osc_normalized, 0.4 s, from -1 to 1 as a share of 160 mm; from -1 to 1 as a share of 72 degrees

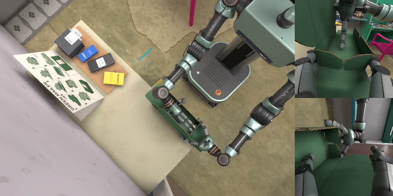R 616 55 952, 3 93 -36, 1 36 93, 126, tips 0 -82 142, 12 74 147, -12 74 147. L 608 98 893, 0 -96 -27, -100 -1 5, 117, tips 0 68 148, 12 -65 149, -12 -67 149. Base. Camera 793 -77 2337, -9 -9 -99, -72 70 0

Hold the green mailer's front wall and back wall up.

[-0.036, -0.376, 0.046, -0.013, -0.002, -0.028, -1.00, 0.000, 0.035, 0.020, 0.000, 0.000, 0.000, 0.000, 0.000, 0.000, 0.003, 0.008, 0.001, 0.001, -0.005, 0.013, -0.62, 0.000, -0.009, -0.002, 0.000, 0.000, 0.000, 0.000, 0.000, 0.000, 0.000, 0.000, 0.000]
